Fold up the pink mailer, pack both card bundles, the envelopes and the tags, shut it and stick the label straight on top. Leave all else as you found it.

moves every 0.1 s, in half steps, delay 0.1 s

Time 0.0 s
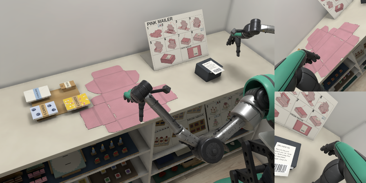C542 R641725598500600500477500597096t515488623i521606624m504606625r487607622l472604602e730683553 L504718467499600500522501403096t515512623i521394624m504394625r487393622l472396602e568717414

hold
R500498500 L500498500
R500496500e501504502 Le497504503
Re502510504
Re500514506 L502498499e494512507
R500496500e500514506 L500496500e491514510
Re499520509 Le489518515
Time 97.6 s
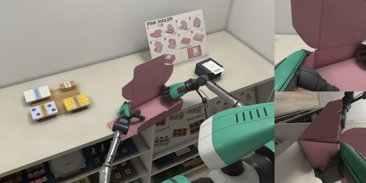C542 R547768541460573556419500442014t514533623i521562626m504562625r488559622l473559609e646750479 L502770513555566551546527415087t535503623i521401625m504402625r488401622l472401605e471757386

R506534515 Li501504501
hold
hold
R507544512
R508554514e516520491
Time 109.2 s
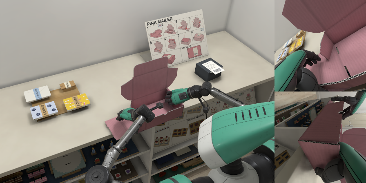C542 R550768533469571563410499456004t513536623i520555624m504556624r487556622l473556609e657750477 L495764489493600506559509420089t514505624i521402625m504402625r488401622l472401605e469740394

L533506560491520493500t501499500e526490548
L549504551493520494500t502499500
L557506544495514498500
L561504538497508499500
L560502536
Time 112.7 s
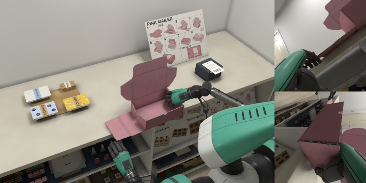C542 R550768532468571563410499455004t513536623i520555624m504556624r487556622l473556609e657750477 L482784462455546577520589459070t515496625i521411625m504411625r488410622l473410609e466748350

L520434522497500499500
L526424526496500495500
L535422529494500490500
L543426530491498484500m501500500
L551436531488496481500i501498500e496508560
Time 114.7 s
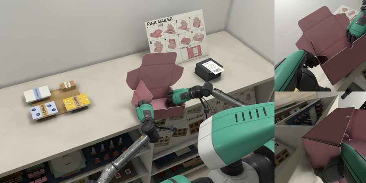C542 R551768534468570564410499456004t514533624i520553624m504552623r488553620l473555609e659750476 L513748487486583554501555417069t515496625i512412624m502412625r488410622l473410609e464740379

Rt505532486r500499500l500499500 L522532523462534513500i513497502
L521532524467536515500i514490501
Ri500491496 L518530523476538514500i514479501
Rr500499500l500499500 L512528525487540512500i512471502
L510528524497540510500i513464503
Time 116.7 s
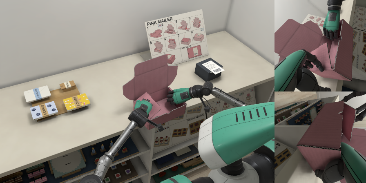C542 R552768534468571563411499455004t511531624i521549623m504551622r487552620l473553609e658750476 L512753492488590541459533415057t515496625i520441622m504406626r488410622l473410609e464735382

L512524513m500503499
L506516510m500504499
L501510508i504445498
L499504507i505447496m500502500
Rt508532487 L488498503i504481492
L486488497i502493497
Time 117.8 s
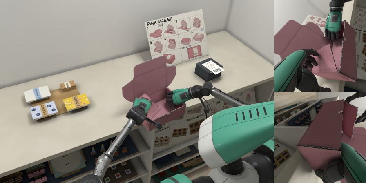C542 R551769533467571563411499455004t511533624i521550623m504552623r487554621l473554609e658750477 L510750491489591540459532415082t515496625i523386619m504411625r488410622l473410609e464734381

Li499521504
Li499518503
Li499515502
L503508501499496498500t500498500i500507501m500502501r500502500l500501500e500494500
R494528500 L517512500504484494500t500497500i500502500m500502500
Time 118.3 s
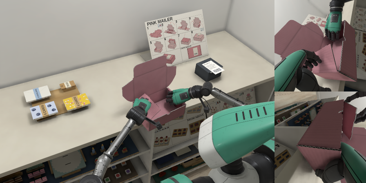C542 R551769533467571563411499455004t511533624i521550623m504552623r487554621l473554609e658750477 L510750491489591540459532415070t515496625i521412625m504411625r488410622l473410609e464734380

R496528502 L532514498509474490500t500489500i500504500m500504500
L538516498513470488500t501482499i500508500m500506500l499497499
R496528502 L530514501510476492500t500502499i501497500m500499500
L519518505501494497500
L509520511491512506500i502493500m500497500
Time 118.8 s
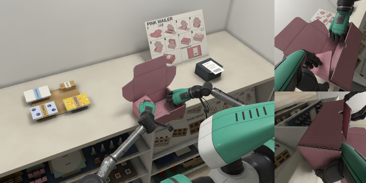C542 R551769533467571563411499455004t511533624i521551623m504553623r487554621l473554609e658750476 L517752490487589545479541411051t516483624i520418626m504416625r488412622l473413610e465736382

L498522516486524512500t500504500
L493518516486524512500i501498499
L494512511491514506500
Li501500500
hold
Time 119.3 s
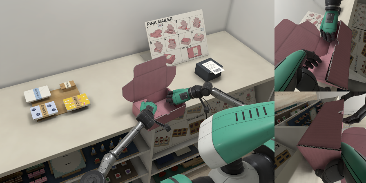C542 R551769533468571563411499455004t511533624i521551623m504553623r487554621l473554609e658750476 L517756492487591539464532413067t515494624i521410625m504413625r488412622l473413610e465735385

Li500502500
L498506505497502503500t500495500i499506500m500504500r500504500l499501499
L495506509495508509500t500494500m500505500r500505500l499501499
L493508514495512513500i500507501m500505500r500505500l499500499
L492508516495514513500t500495500i500506500m500505500r500505500l499498499
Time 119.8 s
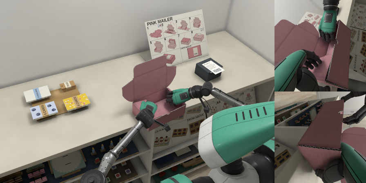C542 R551769533468571563411499455004t511533624i521551623m504553623r487554621l473554609e658750476 L517756493485591538461530413060t515490624i521413625m504416625r488415622l473416611e466735386

L490508517493514516500t500496500i500506500m500505500r500505500l499497498
L488510518492518516500t500496500i500505500m500505500r500505500l499497498
L486512519487522516500t500496500i500505500m500505500r500505500l499492498
L485514521485526517500t500496500i500501500m500501500r500505500e509484527
L483514522483528518500t500496500i500499500m500499500r500505500
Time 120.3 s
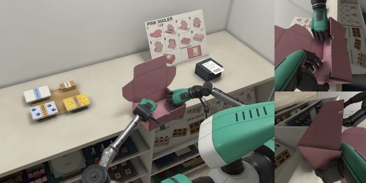C542 R551769533468571563411499455004t511533624i521551623m504553623r487554621l473554609e658750476 L515757496478591535444518419047t515484624i521420625m504423625r488423622l473416611e467733391

L483516522483526518500t500496500r500505500
L483514522485522515500t500496500r500505500
L484516519486516512500r500505500
L483516516487512512500t500497500r500505500
L484518513490510508500t500497500r500502500
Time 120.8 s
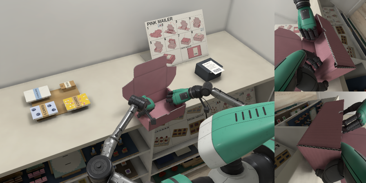C542 R551769533468571563411499455004t511533624i521551623m504553623r487554621l473554609e658750477 L511760501472592528426498432043t515478624i521419625m504421625r488431622l472410609e471730399

L485518511493510505500r499500500
L484520509497510499500t499497500r500500499
L483520507501512493500
L483522505501512491500t500497500r500501500
L484520504501512491500t500497500r500499501
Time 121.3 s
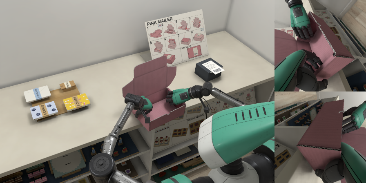C542 R551769533468571563411499455004t511533624i521551623m504553623r487554621l473554609e658750477 L508763503473592528419494441039t515474624i521419625m504422625r487430621l472410609e472732401

L486518503503512490500
L488512503505508487500t500497500
L490508502508504484500
L492506501511500480500t500498500
L492504501513498479500t500498500
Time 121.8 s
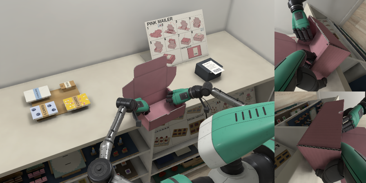C542 R551769533468571563411499455004t511533624i521551623m504553623r487554621l473554609e658750477 L506766503485593534414505449035t515470624i521419625m504422625r487427622l472410609e471736398

L492502501510498483500t500498500r500502499
L494500502504498490500
Lt500498500r500502499
Lr500502499
Lt500498500r500501500
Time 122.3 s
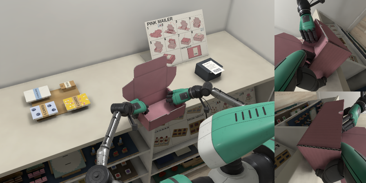C542 R551769533468571563411499455004t511533624i521551623m504553623r487554621l473554609e658750477 L506766503495592540416518450032t515467624i521419625m504422625r487426622l472410609e469740394

Lt500498500
hold
Lt500498500
hold
Lt499498500
hold
Lt500497500
Lt501494498i499505500m500502500r500502499
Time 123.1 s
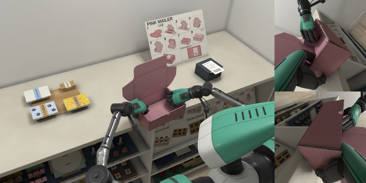C542 R551769533468571563411499455004t511533624i521551623m504553623r487554621l473554609e658750477 L506766503496591540416518449029t515464624i521419625m504421625r487425622l472410609e469740394

Lt502483493i499511499m500506499r500503499l500501500
Lt503473487i499517498m500509498r501505499
L499502503l500502500
Lt503476488i500513497m500507498r500505499l500502501
Lr500505499l500503501
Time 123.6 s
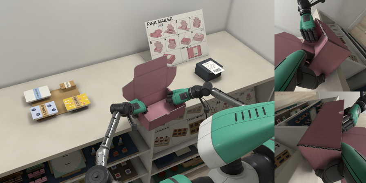C542 R551769533468571563411499455004t511533624i521551623m504553623r487554621l473554609e658750477 L505766503495591540416518449019t515459623i521425625m504425625r488427622l472412609e469740394

Ll500502500
Ll500499500
Lr500505499l500499500
hold
Ll501500500
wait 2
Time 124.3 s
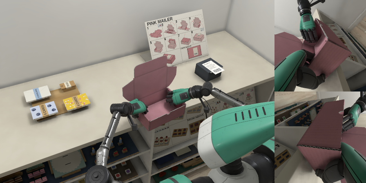C542 R551769533468571563411499455004t511533624i521551623m504553623r487554621l473554609e658750477 L505766503495591540416518449019t515459623i521425625m504426624r487427621l473412610e469740394

hold
L501502502506500489500e497504486
L498502501513500479500
L498500501515500474500
L498500501514500477500
L499500503511500485500t504477489i500510498l500499500
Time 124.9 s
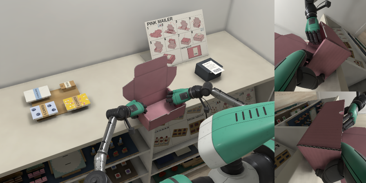C542 R551769533467571563411499455004t511533624i521551623m504553623r487554621l473554609e658750476 L505766503507588547419533451017t514458622i521427625m504426624r487426622l473412610e468743390

Lr501507498
hold
Lt505479490
hold
hold
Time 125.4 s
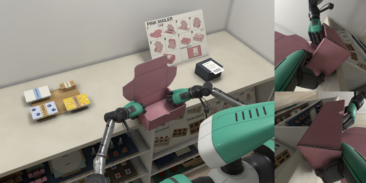C542 R551769533467571563411499455004t511533624i521551623m504553623r487554621l473554609e658750476 L505766503510586550421537452015t514458622i521428624m504427624r488426622l473412610e468745388

hold
hold
hold
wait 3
L503498503508500488500r500506499
L501498502514502477500
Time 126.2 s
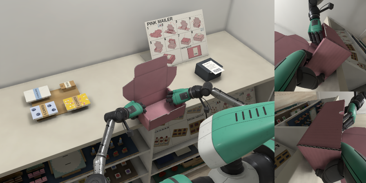C542 R551769533468571563411499455004t511533624i521551623m504553623r487554621l473554609e658750476 L505766503510586550421537452015t515458622i521428624m504427624r488427622l473412610e468745388

L500500500517502474500t506478490
L498498501515500474500i499507499m500504499r500507498
L498498501510500483500t505475488i499506499m500503499
L499498503507500491500r500506498
hold
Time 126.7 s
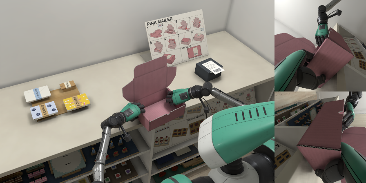C542 R551769533468571563411499455004t511533624i521551623m504553623r487554621l473554609e658750476 L505766503524578558428555457017t515461624i521429624m504428624r488427622l473412610e469752385

hold
hold
hold
hold
L501496502
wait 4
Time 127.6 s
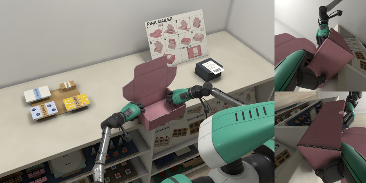C542 R551769533468571563411499455004t511533624i521551623m504553623r487554621l473554609e658750476 L505765503524577559428555457018t515461624i521429624m504428624r488426622l473412610e469752385

hold
Lt506473488i500505500
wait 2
L498498501509500485500
L497498499514500477500
L496502500519500473500e511540485
L494502500517500474500t506471486m500502500r499506498
L496500502512500482500t506472487
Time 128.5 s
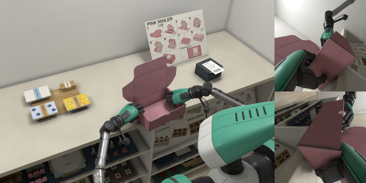C542 R551769533468571563411499455004t511533624i521551623m504553623r487554621l473554609e658750476 L505765503534568565437567462021t515462624i521427625m504427624r488424622l473412610e470757383

Li500510498
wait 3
Lt504485495i500504500m500502499r500504499
Lt500501500i500500501m499500500r500501500
Li500499500m500499500r500499500
Lt500501500i500499500m500498500r500498500l500498499
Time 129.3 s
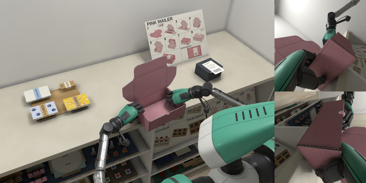C542 R551769533468570563411500455004t511533624i521551623m504553623r487554621l473554609e658750476 L505765503536566566439570463024t515464625i522425625m504426625r487422622l473412609e471759382

Lt500500499i500498499m500498499r500498500l500497499
Li500498500m500499499
L498504501501500497500l500498499
Lr500500499l500501500
L499502503497500503500m500503500l500502501
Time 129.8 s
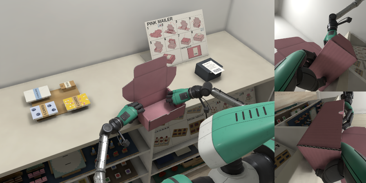C542 R551769533468571563411500455004t511533624i521551623m504553623r487554621l473554609e658750477 L505764503538564567440572465031t515467624i522421625m504421625r487418623l473410609e471760382

L502502506492500512500t500499500l499499500
L503502507486500523500t501500500i499501501m500501500l499500499
L506502509482500529500t501495498i499503500m500501499r500501500l499507499
L507500508480500530500t501494498i499504500l500511499
L507500508478500531500
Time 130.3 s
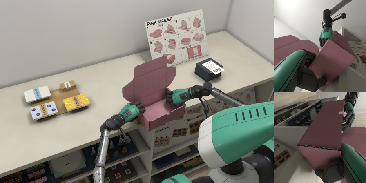C542 R551769533468571563411500455004t511533624i521551623m504553623r487554621l473554609e658750477 L505764503528574561431560459031t515467624i521422625m504421625r487419622l473416610e469753384

L507500508479500532500m500501500r500501500
L508500510479500532500t501493498i500503500m500502500r500502500
L508500510481500532500m500501500e504452535
L508504510481500532500t500494498m500501500
L507506508480500530500t500496499i500501500r500501500l500501500
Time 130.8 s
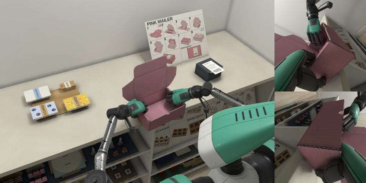C542 R551769533468571563411500455004t511533624i521551623m504553623r487554621l473554609e658750477 L506765504504589546418529451028t515466623i521424625m504423625r487421622l473424609e468741392

L507510508480500530500t499497499
L507514506480500530500t500498499i501500500m500499500
L509514505482502529500t500498500i500499500r500501500
L504512505486502523500t501490498i500503500m500501500r500502500
Lt503480493i500509498m500505499r500503499
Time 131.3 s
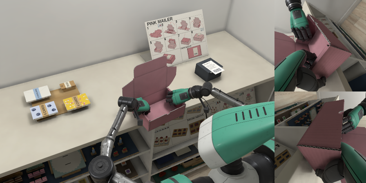C542 R551769533468571563411500455004t511533624i521551623m504553623r487554621l473554609e658750477 L507767504479593530414497448029t514467623i521424625m504423625r487422622l473425609e472733401

L498504501498500501500t504473489i500514498m500507499r501504499
L498504501502500495500t503475489i500512498r501504499
L500502500505500491500t503476489i499513497m500504499l500502500
L500500500507502486500t503477490i499513497m500504499r500503500l500503500
L500498500508502484500t503479491i499513497
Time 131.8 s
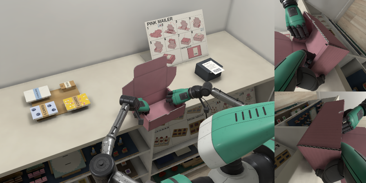C542 R551769533468571563411500455004t511533624i521551623m504553623r487554621l473554609e658750477 L505767503476593528415494448016t514460622i521428625m504429624r488427621l473425609e472733401

L500498500508502484500m500504499r500502500
L500498500510502483500t504480491i500512497m500504499r500502500l500501500
L500498500510502483500i500512497m500504499r500502500l500502500
L500498500508500484500m500505499r500502500
L500498500508500488500t504482492i499512497r500502500e492502486
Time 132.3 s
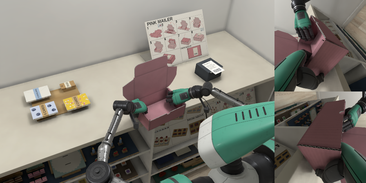C542 R551769533468571563411499455004t511533624i521551623m504553623r487554621l473554609e658750476 L504767503489593536415510448009t514456621i521432624m504431623r488430621l472428609e470737396

L501498502505502491500m500505499r500502500l500501500
Lm500505499r500502500l500502500
Lt504483492i500509497r500502500
Li500510497r500502500
Lm500505498r500502500
Lr500503500
Lt505482492
